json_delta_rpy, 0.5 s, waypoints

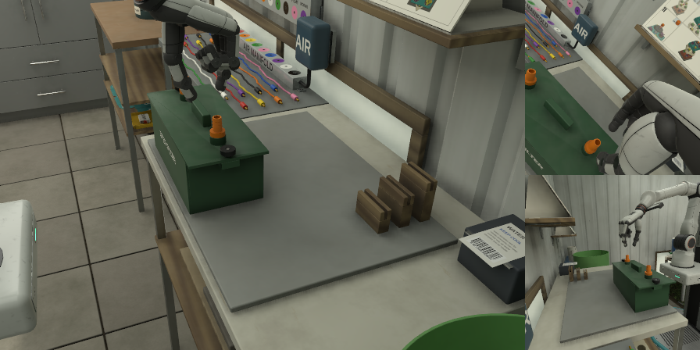R 531 103 259, 7 0 -100, 95 30 7, 24, tips 21 35 176, 22 99 178, 9 62 105, -14 57 94, -30 55 85. Base. Camera 321 -763 612, 30 80 -52, 94 -35 0

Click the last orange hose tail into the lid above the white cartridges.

{"arm": {"position": {"x": -64.5, "y": -1.6, "z": 54.7}, "rotation": {"roll": 0.0, "pitch": 0.4, "yaw": 0.1}, "thumb": {"thumb_x": 0.2, "thumb_y": 0.1, "thumb_z": 0.0}, "index": {"index_x": -0.2, "index_y": -0.7, "index_z": -0.1}, "middle": {"middle_x": -0.1, "middle_y": 0.2, "middle_z": 0.4}, "ring": {"ring_x": -0.1, "ring_y": -0.1, "ring_z": -0.1}, "little": {"little_x": 0.2, "little_y": 0.0, "little_z": 0.5}}, "base": {"forward": -0.1, "left": 0.0, "turn_left": 0.0}}
